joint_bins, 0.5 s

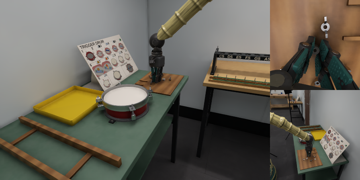R joints 135 26 5 90 -29 -47 -63, 800 -423 21, 0 1 -100, 93 -36 0, 13. Torso joints 527. Base. Camera 491 482 417, 41 -80 -44, -90 -43 -6

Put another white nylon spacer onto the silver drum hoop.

149 126 128 125 133 104 125 1 128 128 128 128
